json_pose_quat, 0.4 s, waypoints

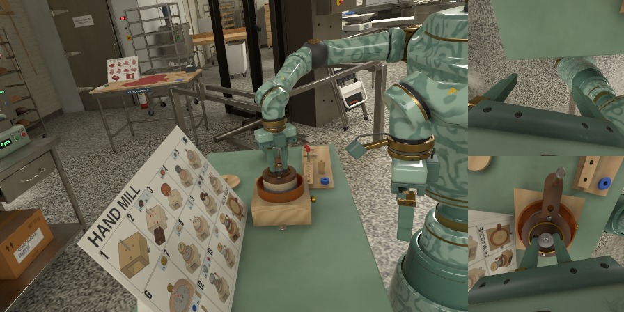R 527 -40 154, 0 1 -100, -97 -24 0, 29. L 334 331 219, 0 0 -100, -39 -92 0, 108. Base. Camera 582 825 598, 8 -91 -41, -99 -2 -14
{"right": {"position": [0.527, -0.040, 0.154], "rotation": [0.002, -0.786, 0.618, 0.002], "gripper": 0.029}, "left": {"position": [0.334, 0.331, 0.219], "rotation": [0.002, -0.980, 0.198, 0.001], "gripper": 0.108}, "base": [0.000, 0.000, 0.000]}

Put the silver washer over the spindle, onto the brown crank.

{"right": {"position": [0.526, -0.040, 0.147], "gripper": 0.023}}
